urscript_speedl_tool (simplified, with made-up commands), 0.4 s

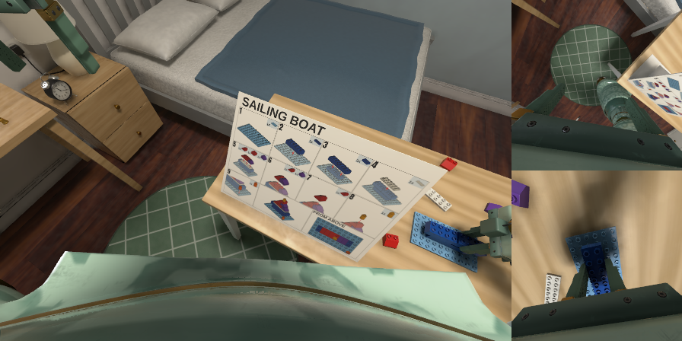R 536 522 69, -1 100 -1, -46 -2 -89, 31. L -311 188 284, 1 100 0, 100 -1 -5, 110. Base. Camera 568, 0 89 46, 100 0 0

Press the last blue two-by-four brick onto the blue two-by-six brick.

right: speedl(in_tool([0.002, 0.000, 0.021, 0.02, 0.02, 0.00]), a=5)
right: rq_move(255)
left: speedl(in_tool([0.000, 0.000, 0.000, 0.00, 0.00, 0.00]), a=5)
left: rq_move(0)
set_base([0.000, 0.000, 0.000])
